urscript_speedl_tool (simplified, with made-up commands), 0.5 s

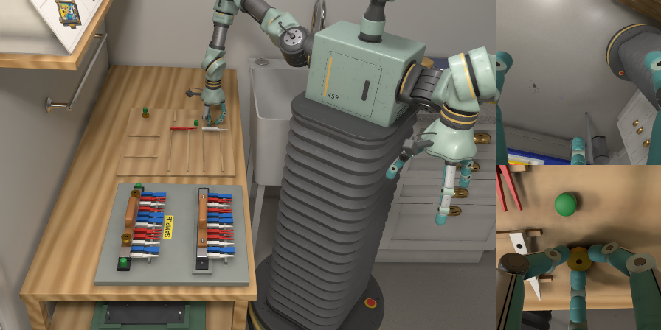R -71 993 1720, 0 100 0, 48 0 88, 23, tips 0 -19 146, 18 10 146, -16 9 147. L 390 558 756, 0 100 0, -81 0 59, 142, tips 0 82 147, 71 -41 147, -71 -41 147. Base. Camera 1818, 4 57 82, 100 -7 0

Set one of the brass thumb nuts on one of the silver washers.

right: speedl(in_tool([-0.060, -0.102, -0.060, 0.00, -0.01, -0.16]), a=5)
right: rq_move(241)
right: set_thumb([0.000, 0.000, 0.000])
right: set_index([0.000, 0.000, 0.000])
right: set_middle([0.000, 0.000, 0.000])
left: speedl(in_tool([0.000, 0.000, 0.000, 0.00, 0.00, 0.00]), a=5)
left: rq_move(0)
left: set_thumb([0.000, 0.000, 0.000])
left: set_index([0.000, 0.000, 0.000])
left: set_middle([0.000, 0.000, 0.000])
set_base([0.000, 0.000, 0.000])
